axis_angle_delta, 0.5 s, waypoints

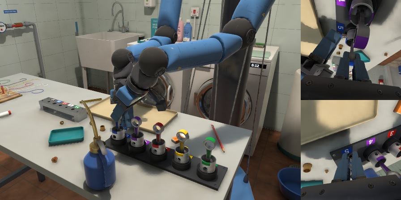R 549 -76 47, 30 34 -89, -15 94 31, 11. L 598 -62 108, 8 -56 -82, 99 15 -1, 14. Base. Camera 1036 437 441, -70 -59 -40, -64 77 0

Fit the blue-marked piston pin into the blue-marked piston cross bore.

right position: 1.3 0.0 0.0; rotation: 0.99 0.16 -0.04 11.3; gripper: 0.0
left position: -0.1 0.0 0.0; rotation: -0.12 0.99 -0.10 0.2; gripper: 0.0
base: 0.0 0.0 0.0
